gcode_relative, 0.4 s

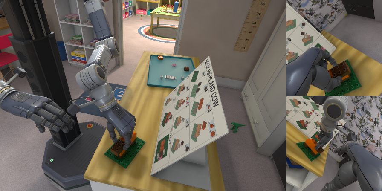R 345 -277 927, 43 8 -90, 85 30 44, 96, tips 15 -12 123, 21 106 124, 4 106 125, -13 107 122, -28 104 102. L 509 -178 845, 1 -3 -100, -100 2 -1, 14, tips 16 -26 124, 20 -66 125, 7 -45 62, -10 -43 56, -22 -42 51. Base. Camera 717 -455 1311, -35 71 -61, 88 48 6

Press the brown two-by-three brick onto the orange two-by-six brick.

T1 G91 G1 X-0.9 Y0.0 Z0.3
T2 G91 G1 X-0.1 Y-0.1 Z-10.0 A0.0 B0.0 C0.0 S0.0
T2 M100 (thumb) 0.4 -1.2 -0.6
T2 M100 (index) 0.5 1.0 -0.5
